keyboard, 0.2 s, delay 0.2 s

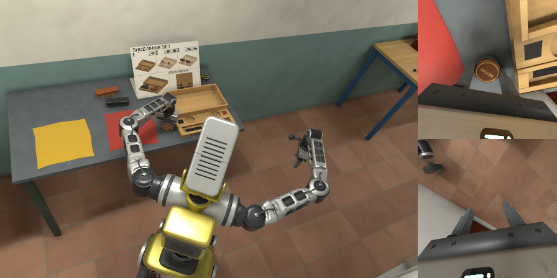R 667 1202 894, -1 100 0, 28 0 96, 65. L -17 1308 1118, 0 100 0, 99 0 -11, 53. Base. Camera 1337, 13 77 62, 99 -17 0

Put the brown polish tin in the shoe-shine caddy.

L> r27 s1 x9
